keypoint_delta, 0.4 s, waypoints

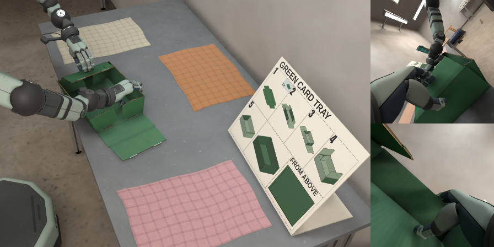R -167 947 1162, 34 81 47, 67 -56 49, 57, tips 15 1 104, 18 88 105, 4 53 101, -11 60 101. L -342 895 1241, 26 90 -34, -53 43 73, 50, tips 13 -10 104, 18 -72 105, 3 -73 105, -10 -72 102. Base. Camera 982, 1 68 73, 100 -2 0

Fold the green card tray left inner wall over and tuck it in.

R499512501498502498504496502t500496500i500500500m500499500r500499500 L503514497495501506501499498t499505501i500500500m500502501r500500500 B500500500
